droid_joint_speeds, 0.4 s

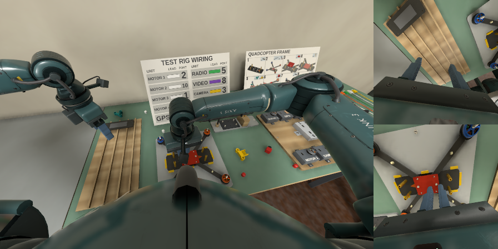R joints 87 14 -98 111 -96 83 81, 338 13 58, 0 0 -100, -28 96 0, 14. L joints 117 68 -115 122 -82 85 16, 376 286 149, 1 0 -100, -58 -81 0, 68. Torso joints 371. Base. Head 0 48. Camera 108 0 477, 67 0 -74, 0 -100 0

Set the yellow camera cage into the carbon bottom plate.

[0.11, 0.71, -0.01, 0.41, 0.05, -0.01, -1.72, 0.38, 0.00, 0.00, 0.00, 0.00, 0.00, 0.00, 0.00, 0.38, 0.000, 0.000, 0.000, 0.000, 0.00, 0.00]
